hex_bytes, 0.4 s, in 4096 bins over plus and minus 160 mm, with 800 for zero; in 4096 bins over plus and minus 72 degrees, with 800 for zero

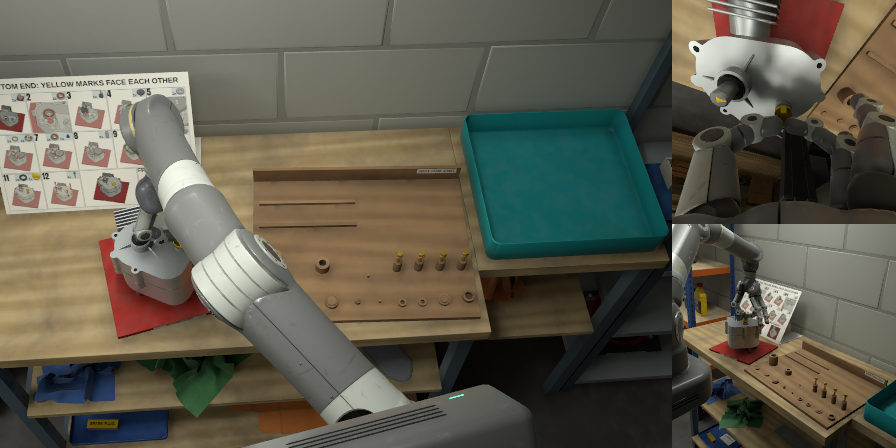R -241 1249 775, 5 99 -13, 90 1 43, 1, tips 0 -14 158, 30 95 176, 0 10 160, -30 95 177. Base. Camera 1441, 4 84 54, 100 -4 0

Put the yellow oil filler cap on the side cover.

7FC7F78058AF80FCB8FFF800800800800800800800800800800800800800800800
